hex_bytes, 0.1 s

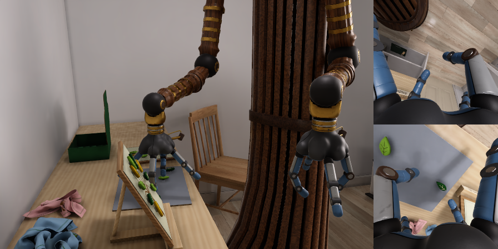R -117 469 1098, 1 100 0, -15 0 -99, 114, tips 0 -67 179, 143 0 160, 0 67 179, -146 0 157. L 357 402 823, 0 100 0, 99 0 -10, 56, tips 0 38 179, 146 0 157, 0 -38 179, -146 0 158. Base. Camera 545, -1 23 97, 100 3 0

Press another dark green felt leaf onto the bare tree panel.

8008018228087F58006A5800800800800800800800800800800800800800800800800800800B79800800800800800800800800800800800800800800800
